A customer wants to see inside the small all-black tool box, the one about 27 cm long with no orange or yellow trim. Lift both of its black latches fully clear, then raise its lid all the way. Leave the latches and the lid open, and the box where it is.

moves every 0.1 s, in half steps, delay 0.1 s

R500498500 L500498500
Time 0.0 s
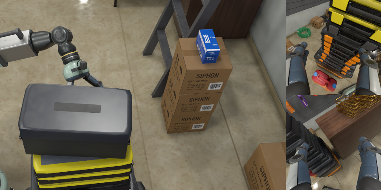C553 R410779324584551481465524409126t500425646i512574647m488574647e344757353 L489777448542551425417487445126t500575645i512426647m488426647e440754492

R500496500 L500494500
R500486500e500488500 L500486500e500488500
R500472500e500474500 L500472500e500474500
R500458500e500460500 L500458500e500460500
R498448500e500452500 L498448500e500450500
R498444500e500446500 L498444500e500446500
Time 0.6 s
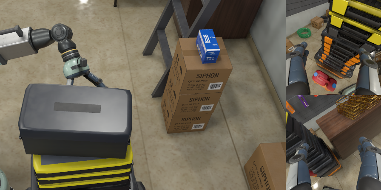C553 R411776324584551481465524409126t500425646i512574647m488574647e344753353 L489774448542550425417487445126t500575645i512426647m488426647e440750492

R500444498e500446498 L500444500e500446500
R500450498e500452498 L500450498e502452500
R500452498e500454500 L500452498e502452500
R500450500e500452500 L500450498e500452500
R500454500e500456500 L500454500e500456500
